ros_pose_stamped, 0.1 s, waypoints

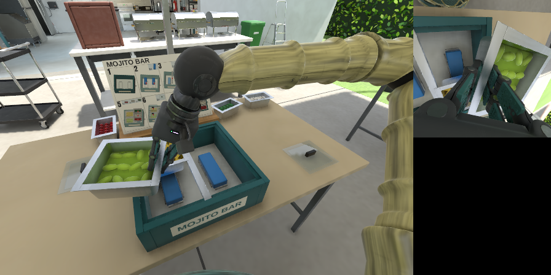R 437 64 233, 4 45 -89, 7 89 45, 14. Base. Head -8 39. Camera 135 -12 537, 77 -11 -63, -14 -99 0
pose: {position: {x: 0.4365, y: 0.0636, z: 0.2325}, orientation: {x: 0.038, y: 0.972, z: 0.232, w: 0.011}}
gripper: {position: 0.0139}
base: {forward: 0.0000, left: 0.0000, turn_left: 0.000}
head: {pan: -0.139, tilt: 0.681}

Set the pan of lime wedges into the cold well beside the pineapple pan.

pose: {position: {x: 0.4521, y: 0.0263, z: 0.2455}, orientation: {x: -0.035, y: 0.971, z: 0.237, w: -0.006}}
gripper: {position: 0.0004}
base: {forward: 0.0000, left: 0.0000, turn_left: -0.001}
head: {pan: -0.123, tilt: 0.685}
